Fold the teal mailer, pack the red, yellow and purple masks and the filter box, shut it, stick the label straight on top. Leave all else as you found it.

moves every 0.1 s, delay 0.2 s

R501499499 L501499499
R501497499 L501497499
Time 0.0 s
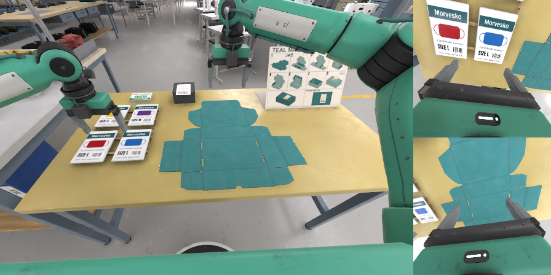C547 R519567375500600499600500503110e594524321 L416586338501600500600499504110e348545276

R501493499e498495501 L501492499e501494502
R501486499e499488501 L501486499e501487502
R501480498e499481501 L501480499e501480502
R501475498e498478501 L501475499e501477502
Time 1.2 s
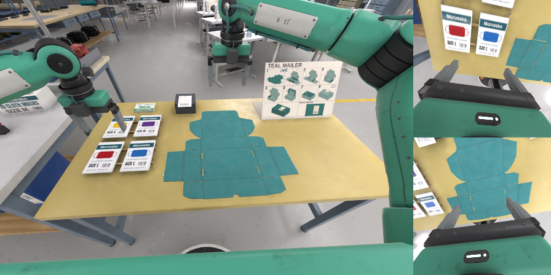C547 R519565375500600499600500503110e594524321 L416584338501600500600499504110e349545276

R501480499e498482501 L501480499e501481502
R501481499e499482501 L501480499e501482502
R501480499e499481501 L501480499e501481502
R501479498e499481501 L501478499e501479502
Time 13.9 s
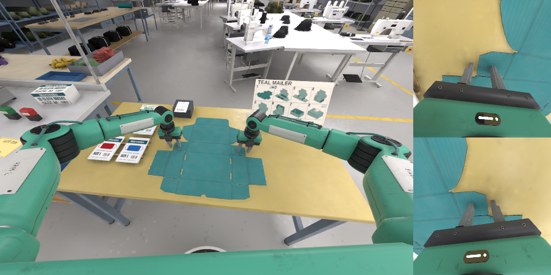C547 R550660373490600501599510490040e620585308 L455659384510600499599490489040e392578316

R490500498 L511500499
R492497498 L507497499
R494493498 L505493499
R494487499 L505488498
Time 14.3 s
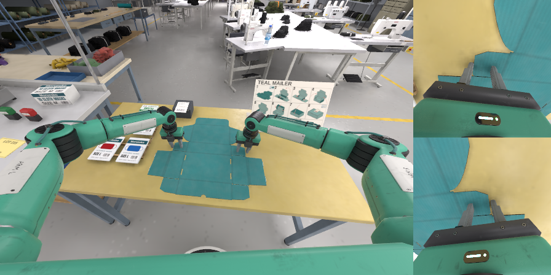C547 R549660373491600501599509489042e619584309 L457660383509600499599491489041e394578317

R494484499501500503500 L506484497500500497500
R492480499501499509500 L508480497499500491500
R490478499501499516500 L510478497498500484500
R486476499502500520500 L514476497498501480500e487504492
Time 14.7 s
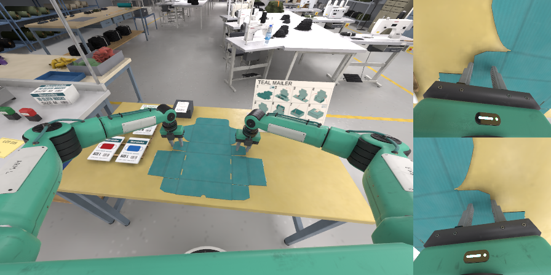C547 R547656372490600501599510489042e619583308 L458656383510600499599490489042e393577316

R482476500502500521500 L517476497498501479500
R478478500502499521500 L521478496498501479500
R477484501502499520500 L523483496498500480500
R474490501501500514500e497507500 L525489496498500487500
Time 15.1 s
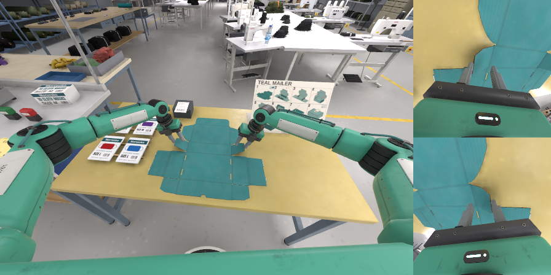C547 R544647373467594504594533489042e625583304 L462646383532595497594467489041e387577314

R473496501 L526495496
R472503501 L527503496
R474510501 L525509496
R478516500 L522515496499500499500
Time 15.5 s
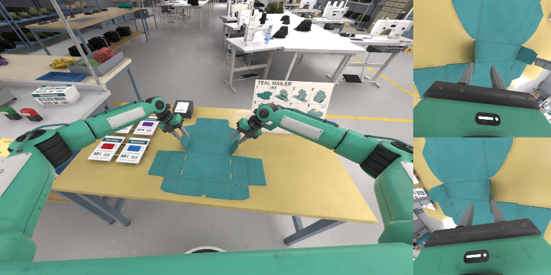C546 R535640375451587506586549490040e625585304 L471640383548587495587452490040e387580314

R480520500499500500495 L520519496499500499495
R480518502 L519522497e513509504
R482510501501500500496 L518511497501500499495
R486513498 L513512496
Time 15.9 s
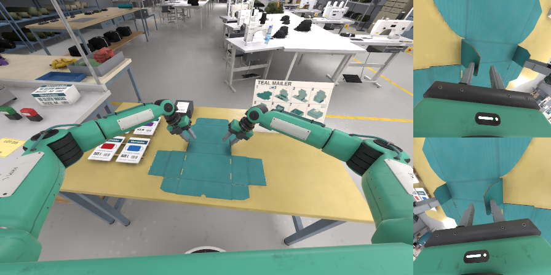C547 R526644375451587505586550490033e619588307 L480644381549587494587451491033e392583315

R489516498501500500497 L510516496
R493518499 L507517498
R496516500 L504516499
R498511500 L502511499
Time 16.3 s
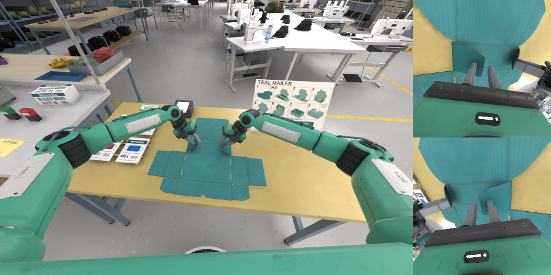C547 R519650375451587506586550491026e615591309 L486650380550587495586450490028e396585316

R499507499e496502502 L501508499
R499504499e497500502
R500499499500500500503 L499498499500500501500
R504485499500500497500 L495485499500500503500
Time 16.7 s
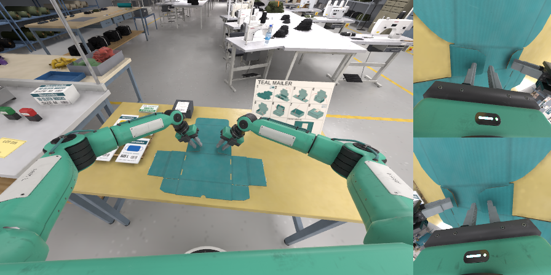C547 R518655375450587506586550491026e613593309 L487655380550587495586450490028e398588316

R509469497499500493507 L490469499501500506506
R516457492499500490500 L482458496501500510500e489465505
R522455486499500489505 L475456491501500512505
R532462478499500488500 L464462485502500512500
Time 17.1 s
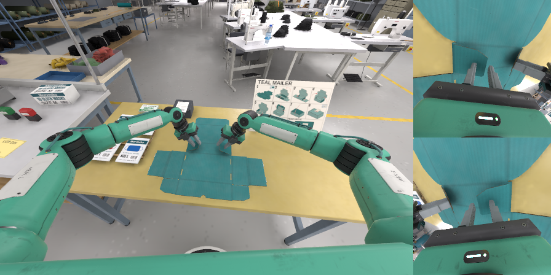C547 R520650375454589505588546490034e614589310 L485649379546589495588454490034e397584316

R539473472499500488500e524476489 L456473480501500512500
R543489468499500489500e528483482 L450489478501500511500
R546502467498500491500e529490477 L449501478501501509500
R547512468498500492500e530494473 L448512478500501508500
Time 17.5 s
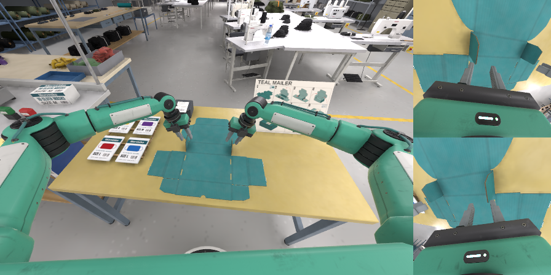C547 R532634367470595504595531490039e623578307 L472634374530595497595470490039e386570314

R546516469499500493500 L449516479500500507500
R544520469499500493500 L450520479500500507500
R543523470499500494500 L452522479500500506500e475501477
R537529474499500495500 L459528482500500505500
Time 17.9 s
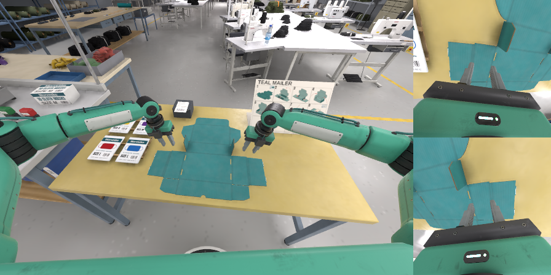C547 R549637355480598503597520489039e636574296 L453636367520598498597480489039e372567305

R528534480499500496500 L469533487501500504500
R515534489499500497500 L483534493500500503500
R505530497 L494531497
R499522500e495506505 L500524499
